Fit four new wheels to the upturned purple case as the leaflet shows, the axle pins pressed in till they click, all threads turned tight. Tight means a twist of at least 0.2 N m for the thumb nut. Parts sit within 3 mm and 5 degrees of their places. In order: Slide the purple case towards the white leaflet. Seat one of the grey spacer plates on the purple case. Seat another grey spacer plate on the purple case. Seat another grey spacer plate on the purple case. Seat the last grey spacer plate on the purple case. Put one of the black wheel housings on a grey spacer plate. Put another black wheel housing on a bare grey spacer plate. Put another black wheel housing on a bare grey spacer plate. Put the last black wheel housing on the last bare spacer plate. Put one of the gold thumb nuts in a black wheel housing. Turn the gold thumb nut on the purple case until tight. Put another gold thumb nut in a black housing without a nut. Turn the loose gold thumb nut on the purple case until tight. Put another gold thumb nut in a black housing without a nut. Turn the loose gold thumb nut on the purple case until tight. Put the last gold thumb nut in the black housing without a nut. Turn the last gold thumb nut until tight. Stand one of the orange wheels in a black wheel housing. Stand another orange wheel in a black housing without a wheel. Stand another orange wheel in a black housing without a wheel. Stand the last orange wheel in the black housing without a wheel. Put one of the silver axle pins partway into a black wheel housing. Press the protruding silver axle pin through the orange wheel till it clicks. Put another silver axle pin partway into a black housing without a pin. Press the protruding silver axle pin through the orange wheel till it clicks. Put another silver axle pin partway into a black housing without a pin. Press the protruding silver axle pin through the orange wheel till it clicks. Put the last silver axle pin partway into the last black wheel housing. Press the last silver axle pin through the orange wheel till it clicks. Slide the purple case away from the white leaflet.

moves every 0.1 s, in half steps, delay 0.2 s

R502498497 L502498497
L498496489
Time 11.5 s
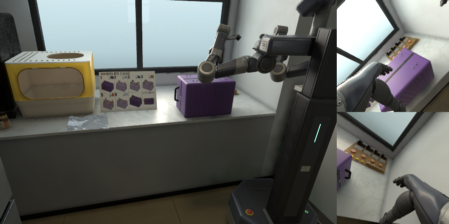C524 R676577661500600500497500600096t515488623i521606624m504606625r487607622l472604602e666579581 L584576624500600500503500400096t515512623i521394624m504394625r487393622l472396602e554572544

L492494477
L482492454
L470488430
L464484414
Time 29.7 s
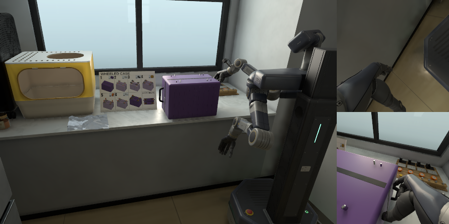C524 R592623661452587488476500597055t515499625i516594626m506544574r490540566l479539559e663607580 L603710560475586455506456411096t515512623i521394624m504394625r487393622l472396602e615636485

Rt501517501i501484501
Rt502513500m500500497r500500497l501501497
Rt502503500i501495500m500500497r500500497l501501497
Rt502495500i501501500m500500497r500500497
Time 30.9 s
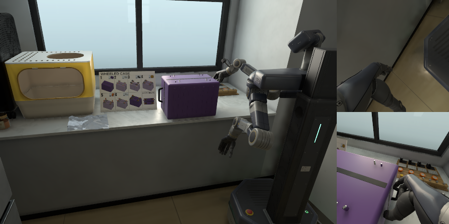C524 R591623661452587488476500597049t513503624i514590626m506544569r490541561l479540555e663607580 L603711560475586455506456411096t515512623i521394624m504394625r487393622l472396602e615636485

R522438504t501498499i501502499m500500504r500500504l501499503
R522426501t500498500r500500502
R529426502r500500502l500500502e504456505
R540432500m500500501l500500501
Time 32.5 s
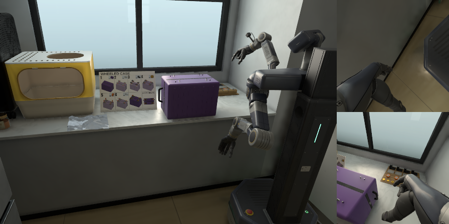C524 R626581663451587488476500597055t515499625i515594625m506544574r490540566l479539560e668591589 L603711560475586456506456411096t515512623i521394624m504394625r487393622l472396602e615636485

hold
R500496497502500501500
R498488499503500502500
R498478499506502502500e504500505
R497468500509504504500e506502512
R493462500511506506500e508506513
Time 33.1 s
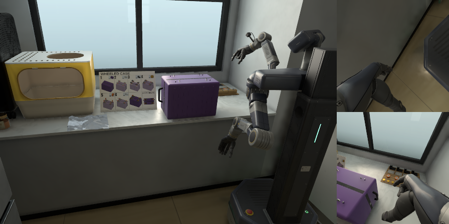C524 R625578663450586490477497597055t515499625i515594625m506544574r490540566l479539560e668591590 L603711560475586456506456411096t515512623i521394624m504394625r487393622l472396602e615636485

R488454499512506507500e509500514
R485448496515506506500e511500516
R482446491517506508500e511500518
R478446489517506508500e513498520
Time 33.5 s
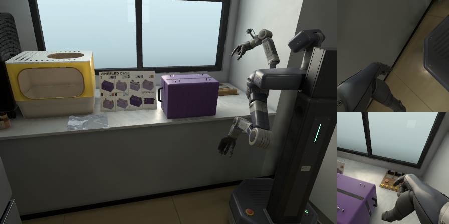C524 R623570663447585499481489597055t515499625i515594625m506544574r490540566l479539560e670591593 L603711560475586456506456411096t515512623i521394624m504394625r487393622l472396602e615636485

R474450485517506508500e516502522
R469452482517504508500e519500524
R466462482515504506500e521498526
R464470481514504505500e522498524
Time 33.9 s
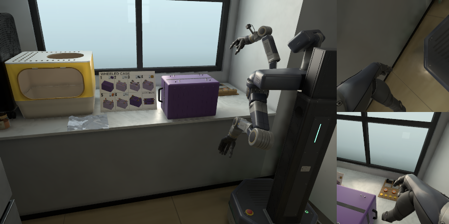C524 R617559661444582513486475596055t515499625i515594625m506544574r490540566l479539560e673591598 L603711560475586456506456411096t515512623i521394624m504394625r487393622l472396602e615636485

R462482481512504504500e522496524
R460494483509502504500e522496524
R464506488508502503500e524496525
R467516491506502502500e520496523
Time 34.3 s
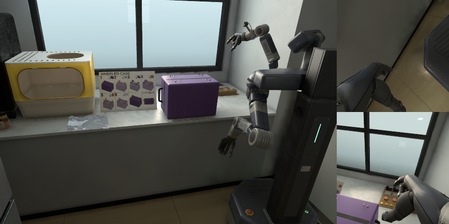C524 R607554658442578523490465593055t515499625i515594625m506544574r490540566l479539560e678590603 L603710560475586456506456411096t515512623i521394624m504394625r487393622l472396602e615636485

R471522496504504501500e522492521
R474530501503504500500e522490521
R479534504501504498500e518494516
R487534508498506499500e519492514
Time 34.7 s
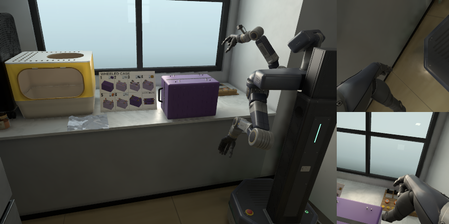C524 R600558657442577527493462592055t515499625i515594625m506544574r490540566l479539560e683588608 L603711560475586456506456411096t515512623i521394624m504394625r487393622l472396602e615636485

R490532510498506499500e520492513
R494530511498504499500e514494511
R496526509498504499500e512498507
R498522509500504500500e510496507
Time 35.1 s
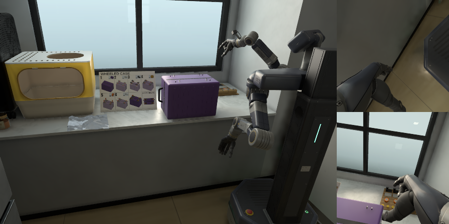C524 R597567660445578529496463593055t515499625i515594625m506544574r490540566l479539560e687587610 L603710560475586456506456411096t515512623i521394624m504394625r487393622l472396602e615636485

R501516506500504500500e506498505
R503508502e503500502
R503502500e502498501
hold
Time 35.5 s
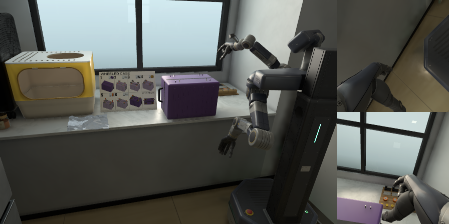C524 R596570662446578530499463593055t515499625i515594625m506544574r490540566l479539560e688587612 L603710560475586456506456411096t515512623i521394624m504394625r487393622l472396602e615636485

hold
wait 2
Rt500498500i501503500m500500508
Rt500494499i504507500m499507527
Rt500491499i506509500m499533546
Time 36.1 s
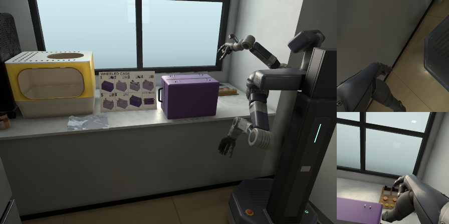C524 R596571662446578530499463593055t515499625i515595625m506544574r490540566l479539560e689586612 L603710560475586456506456411096t515512623i521394624m504394625r487393622l472396602e615636485

Rt500491499i507508499m500557540
Ri502504499m501552521
Ri502501500m501529503
Rm501512499
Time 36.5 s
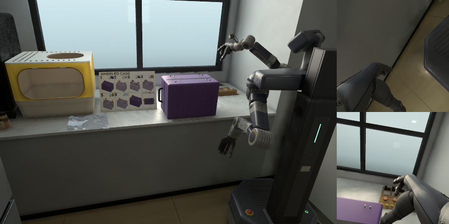C524 R596571662446578530499463593091t515489623i522605624m505586625r490540566l479539560e689586612 L603711560475586456506456411096t515512623i521394624m504394625r487393622l472396602e615636485

hold
hold
hold
R510494493t500509501i500496501m500494500
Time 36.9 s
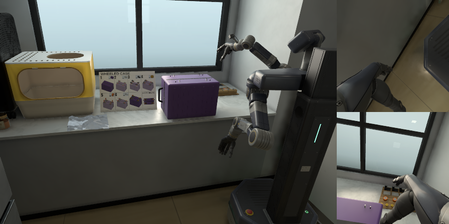C524 R596571662446578530499463593096t515488623i523606624m507606625r490540566l479539560e689586612 L603711560475586456506456411096t515512623i521394624m504394625r487393622l472396602e615636485

R521490486t500516501i500489501m500487500
R539482474t500515501i500487501m500487501
R552476467t500512500i500489500m500487500
R559472461t500506500i500490500m500495500
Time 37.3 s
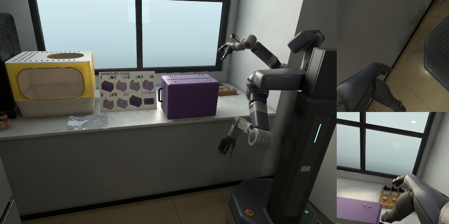C524 R601569659446578531499463593077t515502624i523595626m506595625r490540566l479539560e691587614 L603711560475586456506456411096t515512623i521394624m504394625r487393622l472396602e615636485

R556474462i500497500m500495500
R543480469i500496500m500496500
R527488480t500507500i500499500m500497500l500500499
R514494491t500501500m500498500l501500500
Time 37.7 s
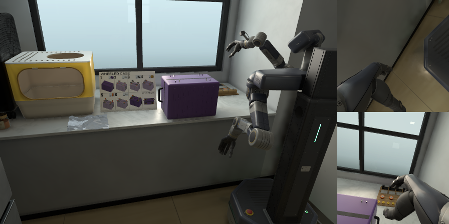C524 R612564652446578531499463593063t515509624i523586626m506586625r490540566l479539560e697588617 L603710560475586456506456411096t515512623i521394624m504394625r487393622l472396602e615636485

Rt500507500i500497500m500496500r500500499l500500499
Rt500497500i500499500m500499500r500500501l500500501
Rr500500501
hold
Rm500501500l501500500
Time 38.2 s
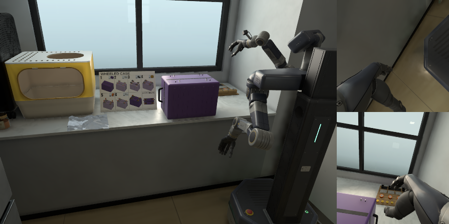C524 R613563651446578530499463593057t515512625i523584626m506584625r490540566l478539560e698588618 L603711560475586456506456411096t515512623i521394624m504394625r487393622l472396602e615636485

Rr500500499 B501500502
B503500509
B506500518
B509501528
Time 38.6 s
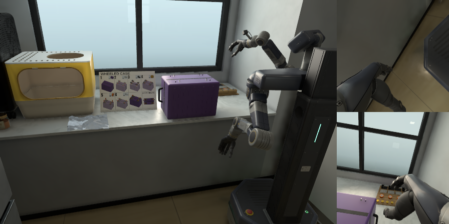C524 R612563651446578530498463593060t515509624i523584626m506585625r490540566l479539560e697588618 L603710560476586455507456411096t515512623i521394624m504394625r487393622l472396602e616636484

B512501537
B515501546
B517501554
B519502561
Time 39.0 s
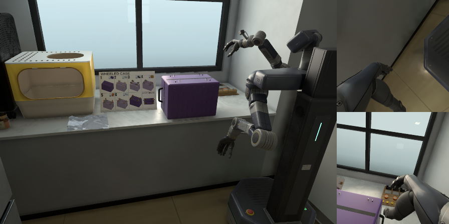C524 R601563648443578525489463592061t515509624i523584626m506585625r490540566l479539560e687588625 L600711557480586453515456412096t515512623i521394624m504394625r487393622l472396602e620636483

B521502567
B523503572
B524503575
B525503578
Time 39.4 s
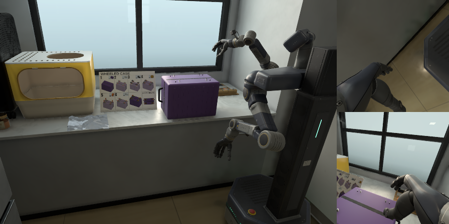C524 R578563640439578514472463589061t515509624i523584626m506585625r490540566l479539560e666588633 L595711550489586450532456416096t515512623i521394624m504394625r487393622l472396602e630636481

B525503580
B525503581
B525502580
B525502577
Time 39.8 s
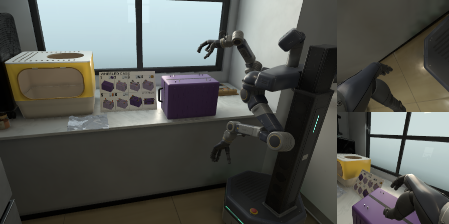C524 R553563623438578499452463579061t515509624i523584626m506585625r490540566l479539560e640588637 L591710540501586449551456426096t515512623i521394624m504394625r487393622l472396602e641636481

B524503574
B522503570
B520502565
B518501558
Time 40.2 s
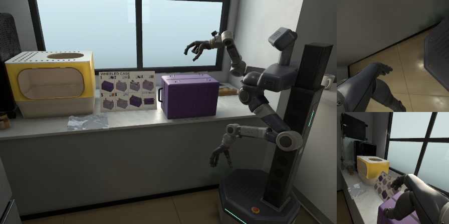C524 R531563599440578483433463564061t515509624i523584626m506585625r490540566l479539560e615588636 L589711528514586451568456442096t515512623i521394624m504394625r487393622l472396602e651636484

B516501550
B514501542
B511501534
B508501525
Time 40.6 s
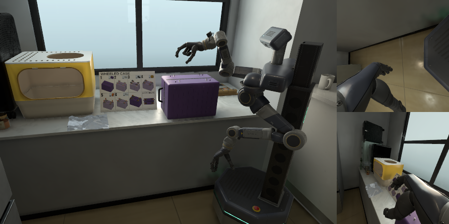C524 R522563582444578474424463553061t515509624i523584626m506585625r490540566l479539560e598588632 L589710521522586454576456453096t515512623i521394624m504394625r487393622l472396602e658636487

B505500515
hold
hold
hold
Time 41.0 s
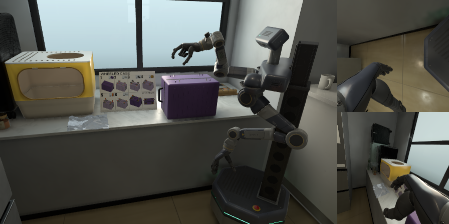C524 R519563576445578471421463549061t515509624i523584626m506585625r490540566l479539560e593588630 L590711519524586455579456457096t515512623i521394624m504394625r487393622l472396602e660636488

hold
hold
hold
hold
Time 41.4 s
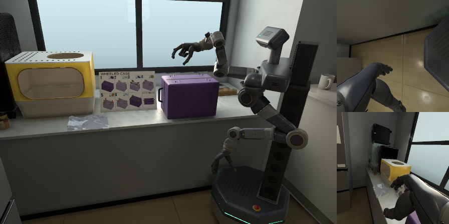C524 R519563576445578471421463549061t515509624i523584626m506585625r490540566l479539560e593588630 L590711519524586455579456457096t515512623i521394624m504394625r487393622l472396602e660636488

E497499
E482495
E454486
E421476
E390467
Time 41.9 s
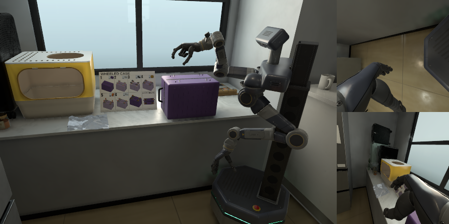C524 R519563576445578471421463549061t515509624i523584626m506585625r490540566l479539560e593588630 L590711519524586455579456457096t515512623i521394624m504394625r487393622l472396602e660636488

E369461
E358458
E361459
E376463
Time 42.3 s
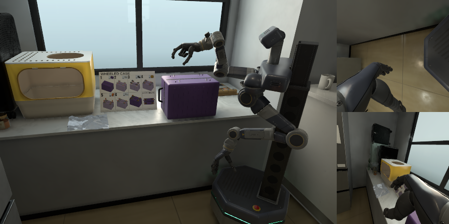C524 R519563577445578471421463549061t515509624i523584626m506585625r490540566l479539560e593588630 L590711519524586455579456457096t515512623i521394624m504394625r487393622l472396602e660636488

E402471
E437481
hold
hold
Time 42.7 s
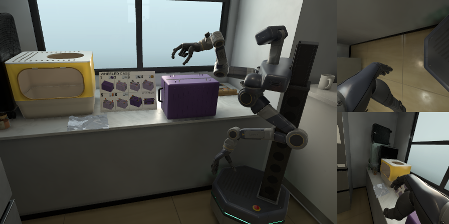C524 R519563577445578471421463549061t515509624i523584626m506585625r490540566l479539560e593588630 L590710519524586455579456457096t515512623i521394624m504394625r487393622l472396602e660636488

hold
hold
hold
hold
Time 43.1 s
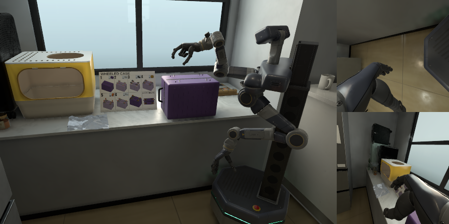C524 R519563576445578471421463549061t515509624i523584626m506585625r490540566l479539560e593588630 L590711519524586455579456457096t515512623i521394624m504394625r487393622l472396602e660636488

R503492518500502500500
R504484540501504498500
R505478573503506495500
R507476602504508493500
R510480620504510493500
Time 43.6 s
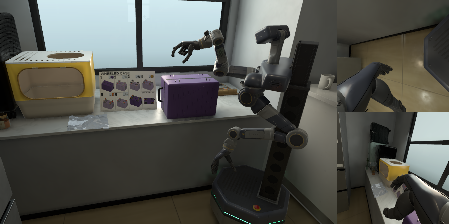C524 R519561585446580473422464551061t515509624i523584626m506585625r490540566l479539560e594586634 L590711519524586455579456457096t515512623i521394624m504394625r487393622l472396602e660636488

R512486625504512493500e518492567
R514492625502512492500e521494566
R516496621503512490500e523496563
R519498621503512490500
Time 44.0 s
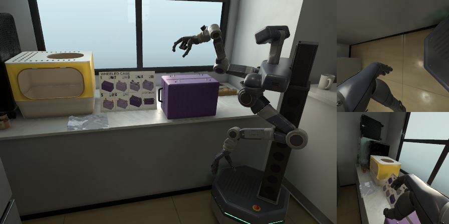C524 R521558615449584480425468557061t515509624i523584626m506585625r490540566l479539560e598585647 L590711519524586455579456457096t515512623i521394624m504394625r487393622l472396602e660636488

R522498624503512490500
R525504626503512490500
R527504627503514490500
R530506625503514490500
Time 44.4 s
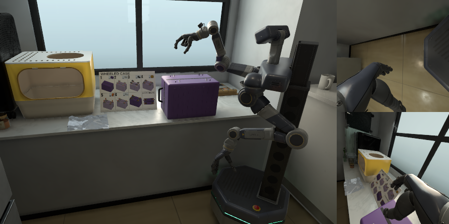C524 R525558639453587486427471562061t515509624i523584626m506585625r490540566l479539560e603585660 L590711519524586455578456457096t515512623i521394624m504394625r487393622l472396602e660636488

R533506624503512490500e540498554
R536510624503512490500
R539512623502514492500
R542516621502514492500
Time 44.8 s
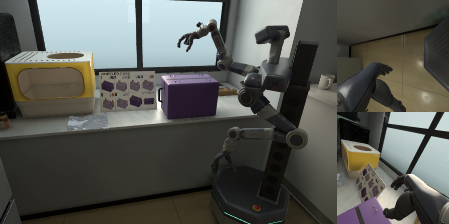C524 R532560667459591492432475568061t515509624i523584626m506585625r490540566l479539560e611585671 L590710519524586455579456457096t515512623i521394624m504394625r487393622l472396602e660636488

R545516620502514489500
R549518617502514489500
R552522617502514489500e546504536
R554526616502514489500e546500536
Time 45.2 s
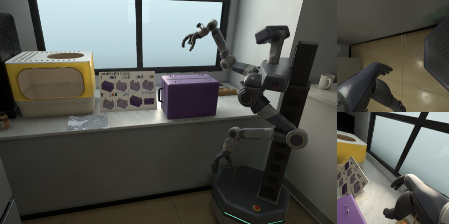C524 R542564694465594497437479575061t515509624i523584626m506585625r490540566l479539560e619587680 L590710519524586455579456457096t515512623i521394624m504394625r487393622l472396602e660636488

R558526614502514489500
R561530608502514489500
R562534604502514489500
R564534601501514491500
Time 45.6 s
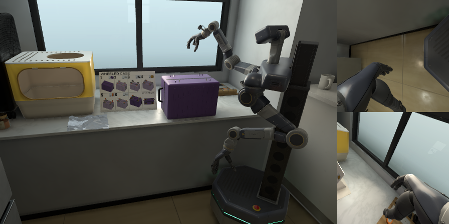C524 R554571719473596501444484581061t515509624i523584626m506585625r490540566l479539560e629588687 L590710519524586455579456457096t515512623i521394624m504394625r487393622l472396602e660636488

R565538599501514491500
R567542595499512490500
R569546592499512490500e541510517
R571550589499514490500e542512516
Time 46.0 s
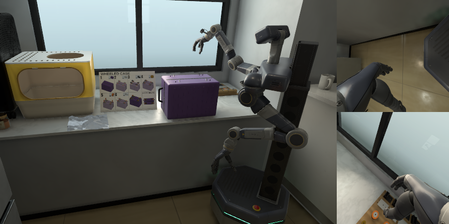C524 R569579741480598502451488586061t515509624i523584626m506585625r490540566l479539560e637590691 L590710519524586455579456457096t515512623i521394624m504394625r487393622l472396602e660636488

R573556585499514490500
R571562580501512491500
R571568577501512491500
R571572572499512490500
